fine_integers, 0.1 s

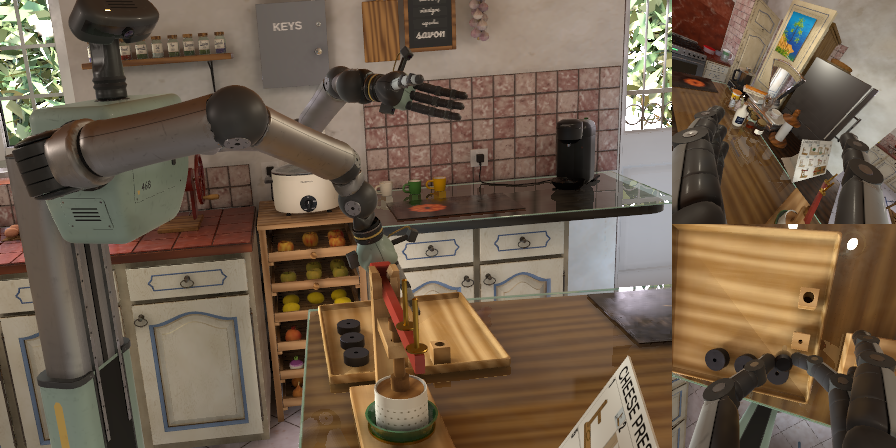R 589 77 156, 18 24 -95, 54 -84 -11, 16, tips 0 -19 145, 23 82 144, 0 15 146, -23 83 143. L 694 149 564, 85 -52 -7, -44 -78 44, 126, tips 0 76 145, 23 -74 147, 0 -74 147, -23 -74 147. Base. Camera 846 -1233 675, -26 93 -26, 97 25 -7
58896,7662,15593,-28238,-8053,-3537,1612,0,-1873,14461,2303,8236,14366,0,1509,14603,-2303,8343,14343,69402,14879,56430,19133,-843,15705,12610,0,7574,14486,2303,-7407,14654,0,-7407,14654,-2303,-7407,14654,0,0,0

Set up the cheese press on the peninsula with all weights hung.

57794,8239,16956,-27611,-6166,-4011,142,0,-650,14006,2303,8215,14378,0,-333,13852,-2303,8831,13984,69401,14892,56432,19145,-846,15712,12610,0,7576,14485,2303,-7410,14652,0,-7410,14652,-2303,-7410,14652,-6,-1,-4
